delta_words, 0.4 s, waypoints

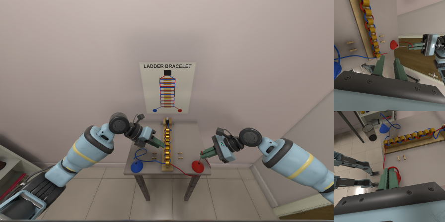R 172 498 267, -71 70 1, 1 0 100, 3. L -34 452 293, 71 71 0, 66 -66 -34, 26. Base. Head 0 40. Camera 621, 0 64 77, 100 0 0

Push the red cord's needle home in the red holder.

R right 1 down 12 tipaway 0 close 3 L right 0
